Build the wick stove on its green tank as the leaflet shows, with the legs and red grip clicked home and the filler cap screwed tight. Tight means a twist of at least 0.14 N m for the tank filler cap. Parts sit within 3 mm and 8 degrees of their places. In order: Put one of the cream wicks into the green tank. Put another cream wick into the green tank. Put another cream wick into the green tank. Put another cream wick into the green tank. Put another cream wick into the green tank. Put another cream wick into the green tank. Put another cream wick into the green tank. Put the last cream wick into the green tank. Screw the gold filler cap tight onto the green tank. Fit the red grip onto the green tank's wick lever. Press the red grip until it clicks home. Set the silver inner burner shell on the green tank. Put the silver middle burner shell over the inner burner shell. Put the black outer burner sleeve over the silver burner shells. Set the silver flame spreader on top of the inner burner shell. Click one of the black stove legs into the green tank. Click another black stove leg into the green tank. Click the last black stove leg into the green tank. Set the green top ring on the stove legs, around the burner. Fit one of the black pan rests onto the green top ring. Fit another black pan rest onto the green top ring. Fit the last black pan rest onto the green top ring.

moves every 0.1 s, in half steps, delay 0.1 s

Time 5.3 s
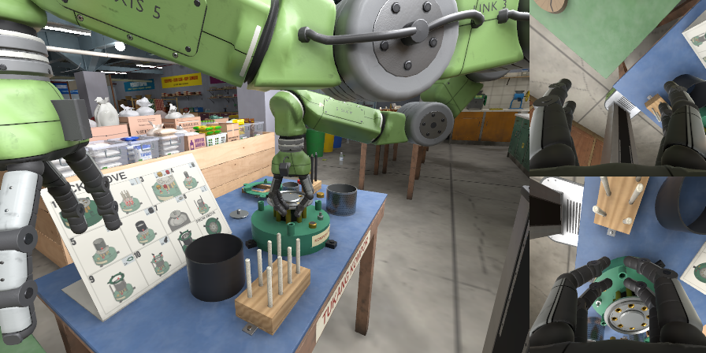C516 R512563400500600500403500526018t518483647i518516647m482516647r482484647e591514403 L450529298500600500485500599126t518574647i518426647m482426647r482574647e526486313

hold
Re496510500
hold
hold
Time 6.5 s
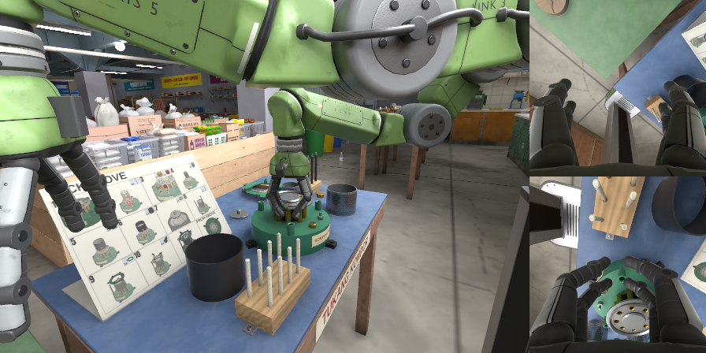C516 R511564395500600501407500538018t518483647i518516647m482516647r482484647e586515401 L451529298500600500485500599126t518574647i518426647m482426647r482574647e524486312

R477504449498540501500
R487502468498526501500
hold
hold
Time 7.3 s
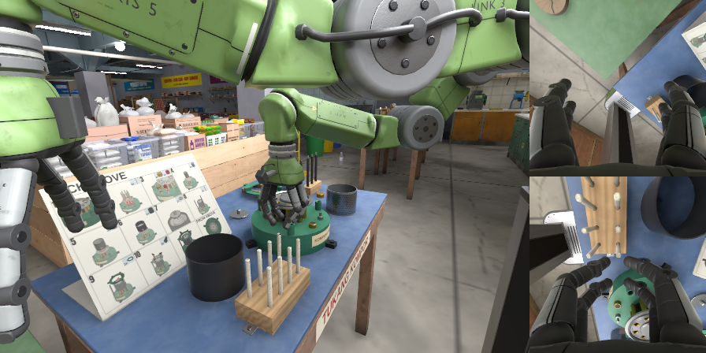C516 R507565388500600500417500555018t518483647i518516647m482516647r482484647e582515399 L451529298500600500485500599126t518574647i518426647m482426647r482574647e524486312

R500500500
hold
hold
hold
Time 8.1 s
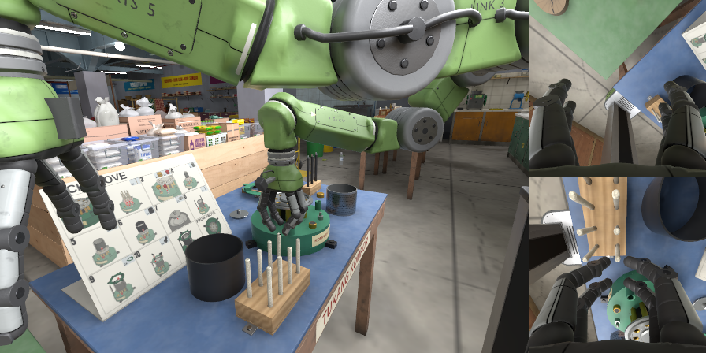C516 R507570388500600500416500555018t518483647i518516647m482516647r482484647e582518399 L450529298500600500485500599126t518574647i518426647m482426647r482574647e524486312

R503514501
hold
hold
hold
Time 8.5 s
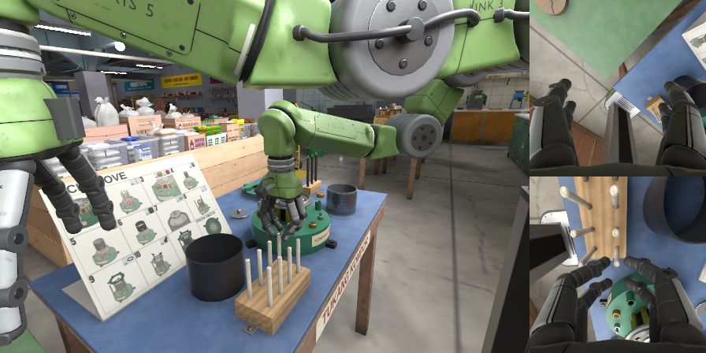C516 R507572388500600500416500555018t518483647i518516647m482516647r482484647e582520399 L450529298500600500485500599126t518574647i518426647m482426647r482574647e524486312

hold
hold
Rt500506500i500495500m500495500r500505500
hold
Rt500506500i500495500m500495500r500505500
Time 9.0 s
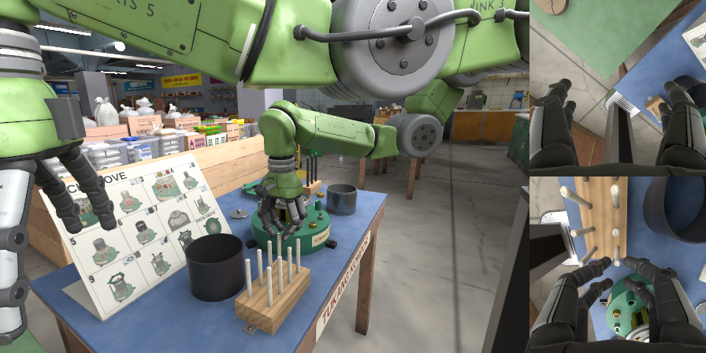C516 R507572388500600500416500555013t518486647i518514647m482514647r482486647e582520399 L450529298500600500485500599126t518574647i518426647m482426647r482574647e524486312

Rt500506500i500494500m500494500r500506500
Rt500506500i500494500m500495500r500505500
Rt500500499i500499500m500494500r500506500
Rt500504498i500494497m500497498r500503498
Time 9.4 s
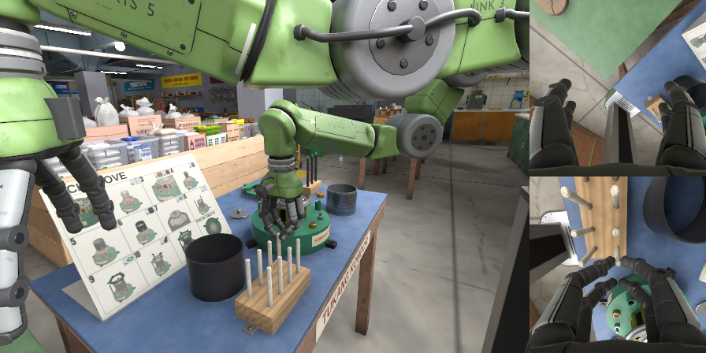C516 R507572388500600500416500555006t518490648i518512648m482508647r482492647e582520399 L450529298500600500485500599126t518574647i518426647m482426647r482574647e524486312

Rt500509496i500488494m500492495r500508495
Rt500514494i500483492m500486492r500514492
Rt500514494i500481492m500485493r500515493
R503484501
R503456501i500481491
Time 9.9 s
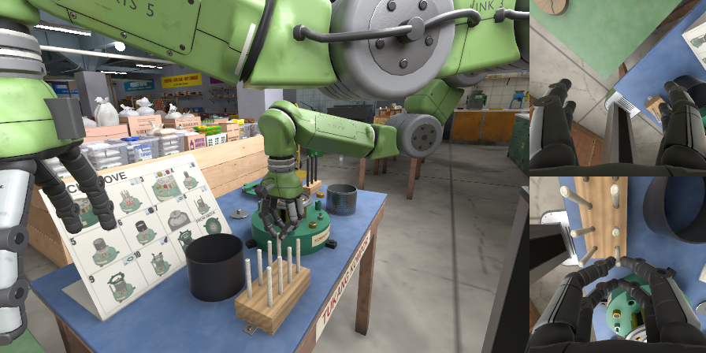C516 R507572388500600500416500555003t518491647i518511647m482506645r482494645e582520399 L450529298500600500485500599126t518574647i518426647m482426647r482574647e524486312

R503430505t500512494
R503416514
R503414539
R505418572
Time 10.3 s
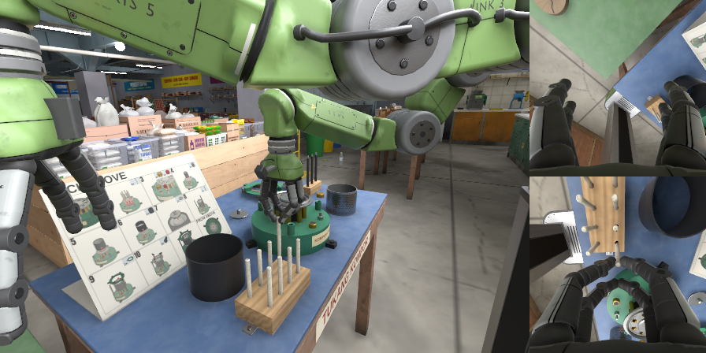C516 R507560389499600500416500555003t518491647i518510647m482505645r482495645e581517399 L450529298500600500485500599126t518574647i518426647m482426647r482574647e524486312

R506426599
R507434614
R507442623
R508448625
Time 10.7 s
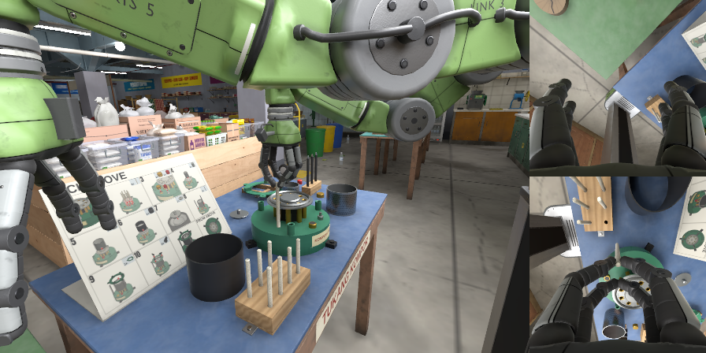C516 R507544407499600499416500555003t518491647i518510647m482505645r482495645e580510404 L450529298500600500485500599126t518574647i518426647m482426647r482574647e524486312

R507460619
R508476607
R507498580
R506522545
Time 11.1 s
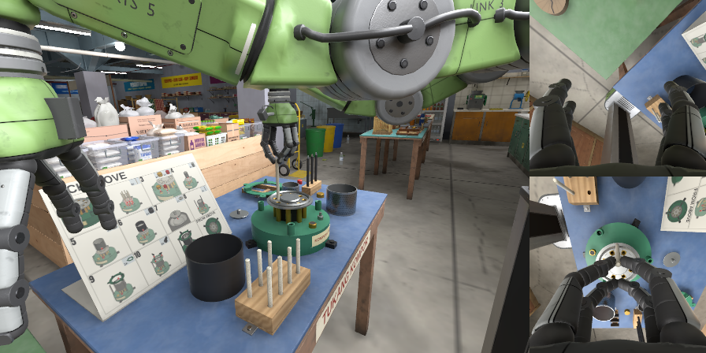C516 R508536431500600499416500555003t518491647i518510647m482505645r482495645e577502410 L450529298500600500485500599126t518574647i518426647m482426647r482574647e524486312

R503528519502500499500
hold
hold
hold
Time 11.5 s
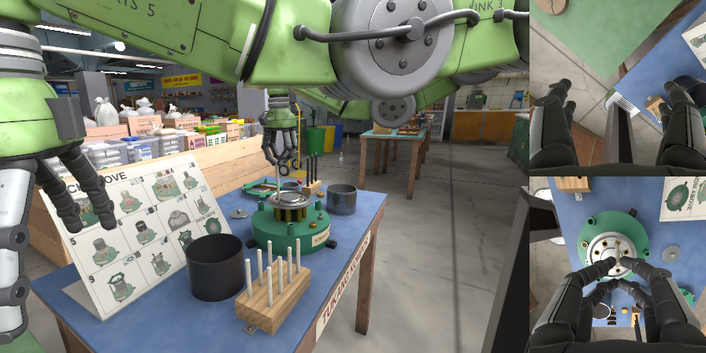C516 R508540437501600499417501555003t518491647i518510647m482505645r482495645e576504412 L450529298500600500485500599126t518574647i518426647m482426647r482574647e524486312

hold
hold
R504500500
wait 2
R503498501
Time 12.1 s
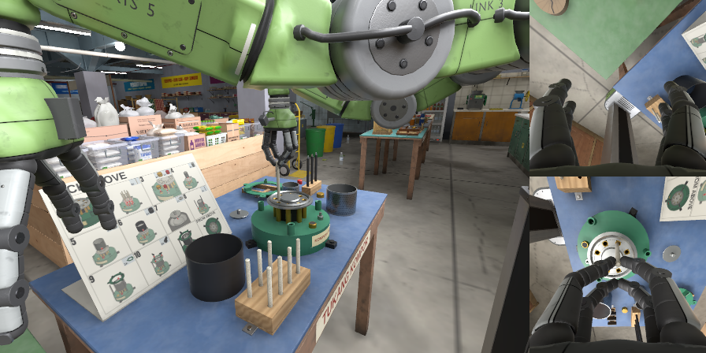C516 R509540437500600500417500555003t518491647i518510647m482505645r482495645e576504412 L450529298500600500485500599126t518574647i518426647m482426647r482574647e524486312

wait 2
R504500500501500502500
R506504499502500504500
R504512500
R503522501e506512499
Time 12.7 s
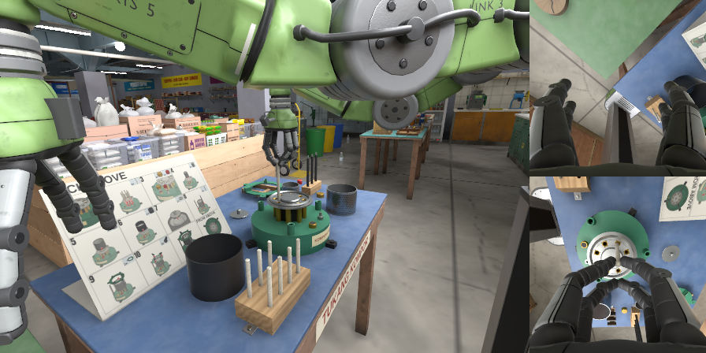C516 R509541437499600501416499555003t518491647i518510647m482505645r482495645e577505411 L450529298500600500485500599126t518574647i518426647m482426647r482574647e524486312

R502534499e508510498
R504550498e513514495
R504572500
R503590501
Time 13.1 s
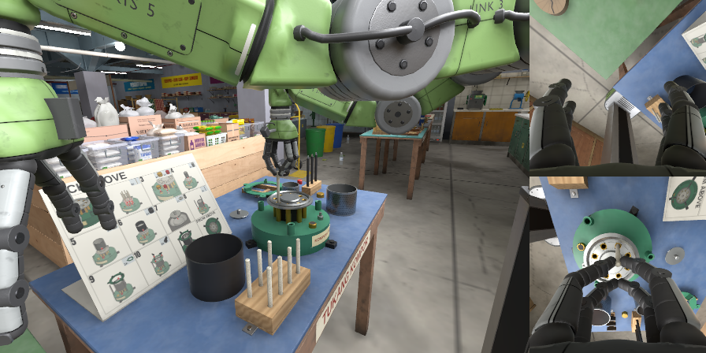C516 R509552437500600501417499555003t518491647i518510647m482505645r482495645e579510411 L450529298500600500485500599126t518574647i518426647m482426647r482574647e524487312

R503588501
R502572499
R502540499
hold
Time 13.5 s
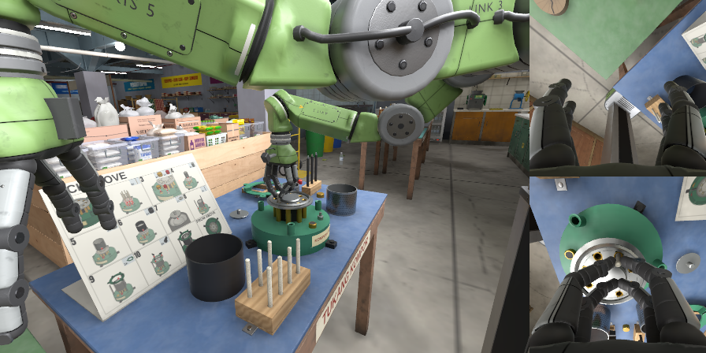C516 R509567437500600500417500555003t518491647i518510647m482505645r482495645e581514410 L450529298500600500485500599126t518574647i518426647m482426647r482574647e524487312

hold
hold
Rt500509496i500486494m500490495r500510495
R503492501t500503499i500495499m500496499r500504499
R503472501t500499500i500501500m500501500r500499500
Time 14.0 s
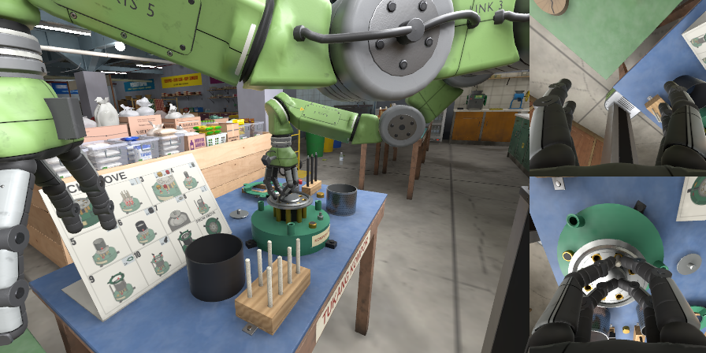C516 R509567437499600501417499555003t518491647i518511647m482506645r482494645e581515410 L450529298500600500485500599126t518574647i518426647m482426647r482574647e524487312

R504452495t500499500m500501500r500499500
R507446476t500498499i500501499m500502499r500498499
R510450451t500498499i500502499m500502499r500498499
R514464420t500495500i500503499m500506500r500494500
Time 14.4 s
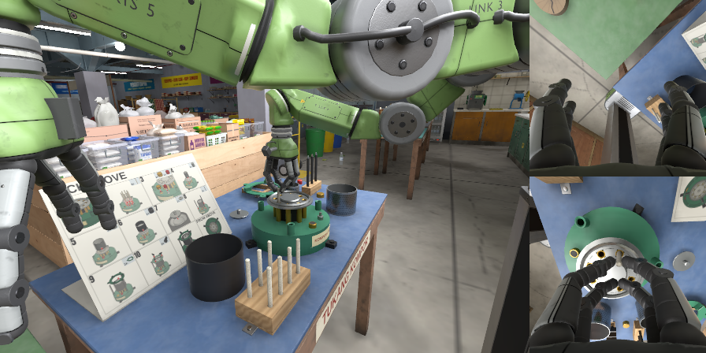C516 R509559435499600501417498555009t518490647i518514648m482508646r482492646e581513409 L450529298500600500485500599126t518574647i518426647m482426647r482574647e524487312

R518478395t500494500m500508501r500492501
R521492382t500496500m500507501
R520500380497500499500r500496501
R520508380
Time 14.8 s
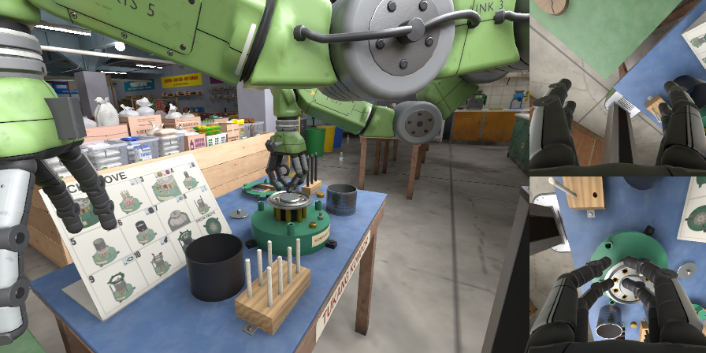C516 R512554415499600501416498555017t518483646i518517647m482515646r482485646e587513404 L450529298500600500485500599126t518574647i518426647m482426647r482574647e524487312

R520516380496500497500
R517528389r500499500
R516536403m500501500
R513542436
